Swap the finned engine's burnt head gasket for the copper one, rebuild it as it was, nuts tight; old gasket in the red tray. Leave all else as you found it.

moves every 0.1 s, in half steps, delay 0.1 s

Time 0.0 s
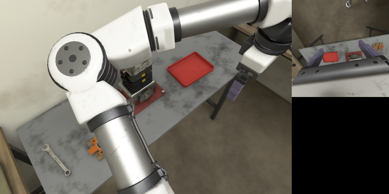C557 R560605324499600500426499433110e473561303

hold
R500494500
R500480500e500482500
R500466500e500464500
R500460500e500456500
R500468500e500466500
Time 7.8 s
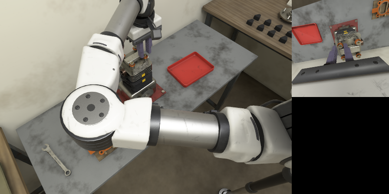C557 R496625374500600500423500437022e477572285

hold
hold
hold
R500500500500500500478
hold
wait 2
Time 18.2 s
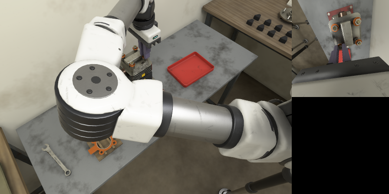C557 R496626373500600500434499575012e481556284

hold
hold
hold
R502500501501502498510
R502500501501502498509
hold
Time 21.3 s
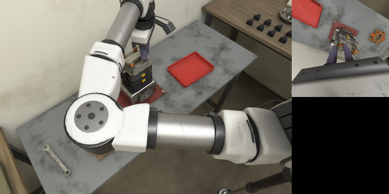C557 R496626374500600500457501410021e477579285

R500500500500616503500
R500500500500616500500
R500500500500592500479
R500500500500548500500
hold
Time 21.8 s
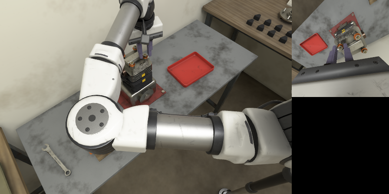C557 R496626374501600500403501474021e476580286

hold
hold
hold
R500500500500476500500
R500500500500434500500
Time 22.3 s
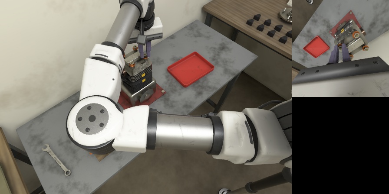C557 R496626374500600500403500475012e476580286

R500500500500400500500
R500500500500386500500e500498500
R500500500500384497500
R500500500500384497500
R500500500501386498500
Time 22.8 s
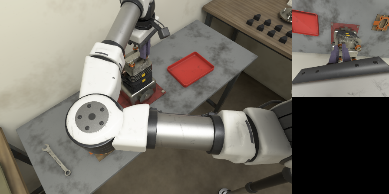C557 R496626374500600500454500411012e477579286

R500500500501386498500
R500500500501384498500
R500500500501384498500
R500500500501384498500
R500500500501384498500
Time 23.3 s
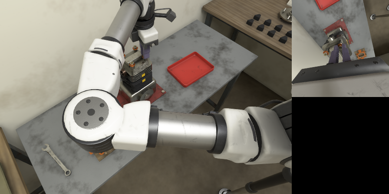C557 R496626374500600500550500414012e477575285

R500500500501384498500
R500500500500384497500
R501500498500386497500
R501500498501386498500
R501500498500384500500
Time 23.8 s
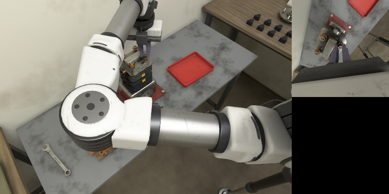C557 R496626374500600501600500506012e478570285

R501500498500384497500e503486500
R501500498500384497500
R501498498500384497500
R501498498500384497500
R501498498500386497500
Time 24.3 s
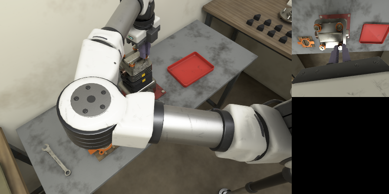C557 R496625374500600501548499588012e478565284

R501498498500386497500
R503498500498384499500e506478502
R502498501498384499500
R502498501501386498500
R502498501501410498510
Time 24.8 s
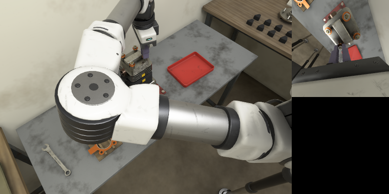C557 R496625374500600500452500587012e480558284

R502498501501452498509
R502498501500484500500
R502498501500498500500
hold
hold
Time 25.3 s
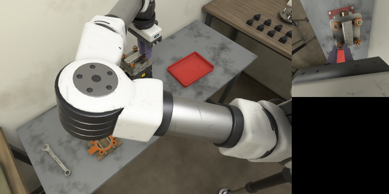C557 R496625374500600500434500575021e481556285

hold
hold
R498502499500546500500
R498502499500590500500
R498502499499614502500
R500500500499614502500
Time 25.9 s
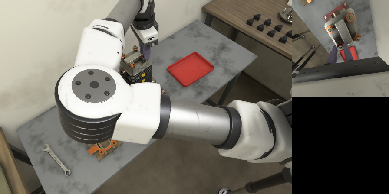C557 R496625374500600500477500597021e480560284

R502500501499616502500e492530501
R500500500502616501500
R500500500502616501500
R500500500500616503500
R500500500499616502500
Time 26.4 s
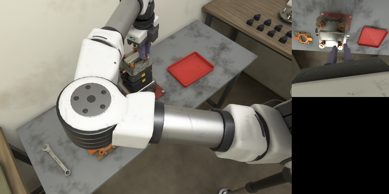C557 R496625374500600501563499578021e478566284

R500500500499614502500
R500500500500614500500
R500500500499616502500
R500500500499616502500
R500500500500616500500e497522503
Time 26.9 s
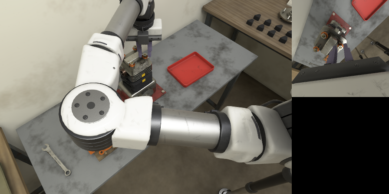C557 R496625374500600500599500489021e477570285

R500500500500616500500
R500500500502616501500
R500500500500614503500
R500502500499614502500
R500500500499616502500
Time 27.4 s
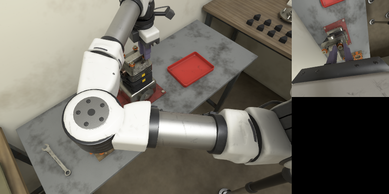C557 R496625374500600500544500410021e477575285

R500500500500616500500
R498500499500616500500
R498500499499616502500
R500500500500616503500
R502500501502614501500
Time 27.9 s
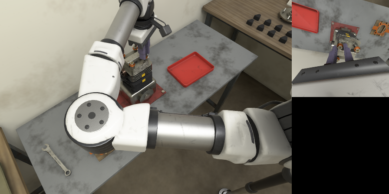C557 R496625374500600500439500421021e477578286

R500502500500614500500
R500500500499608502479
R500500500499572502500
hold
hold
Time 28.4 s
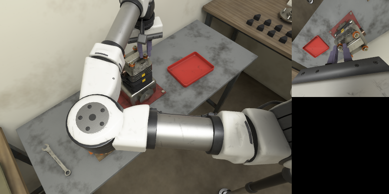C557 R496625374500600500402500480012e477580286

R500500500500500500500
hold
R500500500500492500500e500506500
R500500500500454500500e500502500
R500500500500414500500
R500500500501390498500
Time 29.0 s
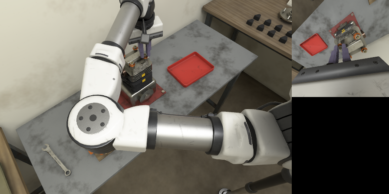C557 R496625374500600500412500453012e477580286

R498500499501386498500
R498500499501384498500
R500500500501384498500e500494497
R500500500500384497500
R500498500500384497500
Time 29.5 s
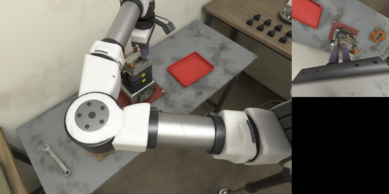C557 R496625374500600500492500400012e477577286

R500498500501384498500
R498498499500384500500
R498498499500384500500
R500498500501384498500
R500498500501386498500e501490498
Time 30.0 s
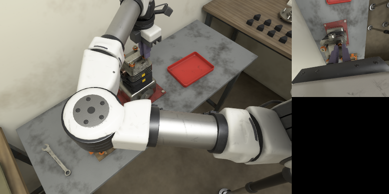C557 R496625374500600500574500433012e477574285

R500498500500386497500
R500498500500384497500
R500498500501384498500
R500498500500384500500
R500498500500384500500
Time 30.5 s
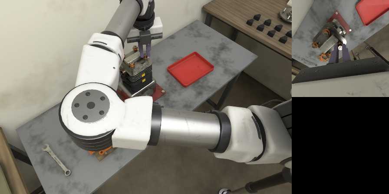C557 R496625374500600500596500526012e477570285

R500498500501384498500
R500496500501386498500
R500498500500386497500
R500500500498392499500e504482501
R500500500500428500500
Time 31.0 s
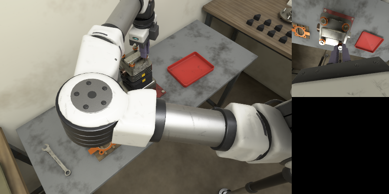C557 R496625374500600500530500595012e479564284

R500498500500470500500
hold
hold
hold
R500488500
R497474497500502500500
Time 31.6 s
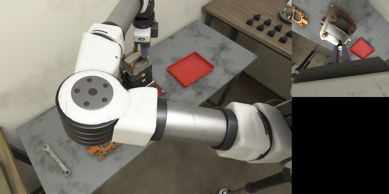C557 R496625374500600500508500600012e479562284

R472464487500514500500
R443468475500526500500
R415480462500538500500
R401492454500546500500
R391500450499550502500
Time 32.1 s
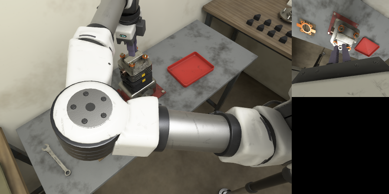C557 R481618367501600500532500595012e479562276

R389502449500552503500
R389504449500552503500
R391510450499554502500
R400530455499560502500
R411556461499566502500
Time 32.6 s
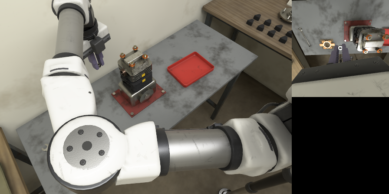C557 R454620355500600500572500570012e479568268

R436586471500566503500
R458604482500564503500
R481616492500558503500
R493618499500554500500
R499620502500552500500
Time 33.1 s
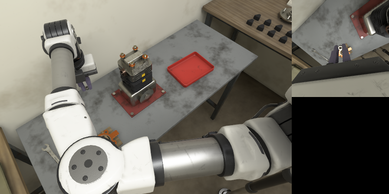C557 R444646350500600500597500523012e478582266

R500620500500552500500
R500620500500550503500e502566507
R500616500500550503500
R500600500500542500500
R500580500500534500500
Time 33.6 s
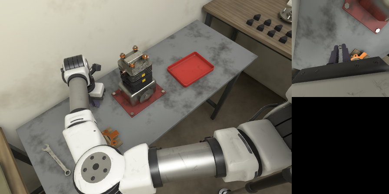C557 R444673350500600500599500484012e478595268

R500554500500520500500
R500536500
R500524500
R500522500
hold
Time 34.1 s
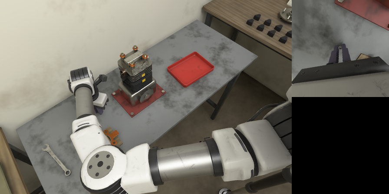C557 R444685350500600500596500472012e479602270

R500504500
hold
R500500500
hold
R500502500
R500504500
R500506500
R500506500
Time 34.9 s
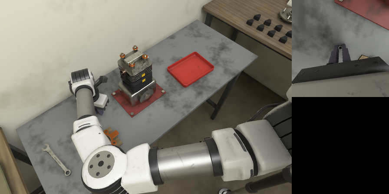C557 R444686350500600500596500472012e479603270

R500506500
R500506500
R500500500
hold
hold
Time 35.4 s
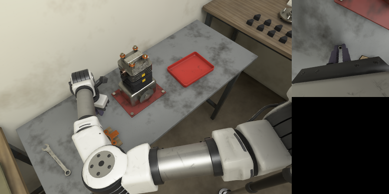C557 R444687350500600500596500472012e479603270

hold
hold
hold
R500500500500500500510
hold
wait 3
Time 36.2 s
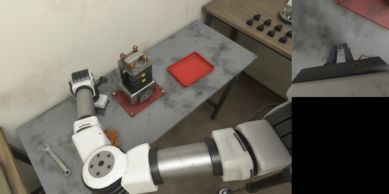C557 R444687350500600500596500472022e479603270

hold
R500482500502510501500
R500462500502522501500
R500430500500538500500
R500410500499550502500
R500392500499558502500
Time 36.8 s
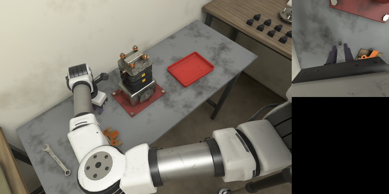C557 R444677350500600500589500455022e478599269

R501390498500562500500
R502386501498564499500
R500388500498564499500
R502386501500564500500
R500388500500564500500
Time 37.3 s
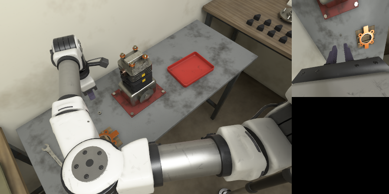C557 R444649350500600500553500415022e478583266

R503388503500566500500
R509392508499568502500
R528402523499576502500
R549418537497582500500
R570448557498582499500
